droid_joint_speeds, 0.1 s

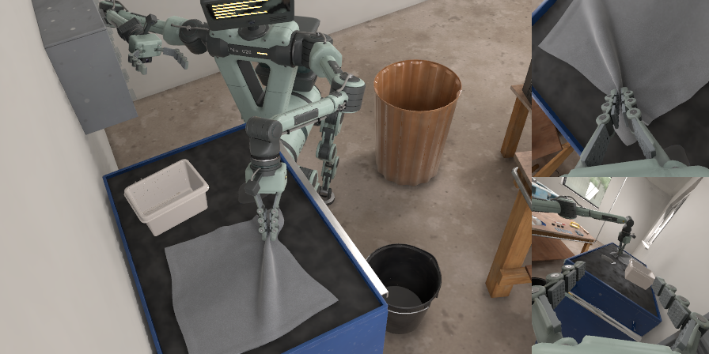R joints 61 98 -29 144 -51 19 -29, 409 -117 1123, 57 82 -7, 79 -52 33, 116. L joints 106 32 -83 52 -102 91 32, 772 315 994, 40 10 -91, 23 -97 0, 5. Torso joints 250. Camera 1424 666 1947, -61 -32 -72, -36 93 -11

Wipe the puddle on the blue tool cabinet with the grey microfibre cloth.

[-0.01, -0.01, 0.00, -0.01, -0.02, 0.00, 0.00, 0.00, 0.25, 0.29, 0.10, 0.59, 0.16, 0.42, 0.15, 1.00, 0.001]
